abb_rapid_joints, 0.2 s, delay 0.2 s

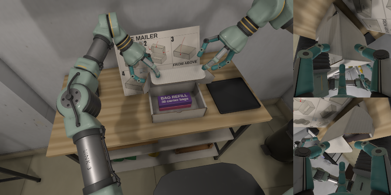R joints 106 39 -81 79 -88 100 -8, 555 -127 267, 3 60 -80, -91 -31 -26, 70, tips 0 -43 146, 37 21 147, -37 21 146. L joints 102 19 -85 47 -98 123 -29, 590 87 219, -22 -49 -84, 93 -38 -2, 69, tips 0 43 147, 37 -21 147, -37 -21 146. Torso joints 296. Base. Camera 118 131 695, 60 -2 -80, -14 -99 -8
T_ROB_R: MoveAbsJ [105.5,38.5,-80.7,78.8,-87.5,100.0,-8.0], vmax, fine, tool0;
T_ROB_R: g_MoveTo 69.6;
T_ROB_R: Set_thumb [0.0,-42.6,146.2];
T_ROB_R: Set_index [37.3,21.3,146.8];
T_ROB_R: Set_middle [-37.1,21.2,146.0];
T_ROB_L: MoveAbsJ [102.4,19.2,-84.8,47.2,-97.5,123.4,-28.9], vmax, fine, tool0;
T_ROB_L: g_MoveTo 69.4;
T_ROB_L: Set_thumb [0.0,42.8,146.6];
T_ROB_L: Set_index [36.9,-21.1,146.7];
T_ROB_L: Set_middle [-37.2,-21.0,146.3];
Set_torso [295.8];
Set_base [0.0,0.0,0.0];

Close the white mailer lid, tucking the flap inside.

T_ROB_R: MoveAbsJ [109.7,26.2,-92.6,51.2,-89.0,121.4,-26.3], vmax, fine, tool0;
T_ROB_R: g_MoveTo 70.0;
T_ROB_R: Set_thumb [0.0,-43.1,146.1];
T_ROB_R: Set_index [36.7,21.0,146.8];
T_ROB_R: Set_middle [-38.0,21.9,145.9];
T_ROB_L: MoveAbsJ [102.4,19.3,-84.8,47.4,-97.7,123.2,-28.8], vmax, fine, tool0;
T_ROB_L: g_MoveTo 54.7;
T_ROB_L: Set_thumb [0.0,42.7,147.0];
T_ROB_L: Set_index [36.7,-20.8,146.7];
T_ROB_L: Set_middle [-30.2,-18.0,146.3];
Set_base [0.0,0.1,0.0];
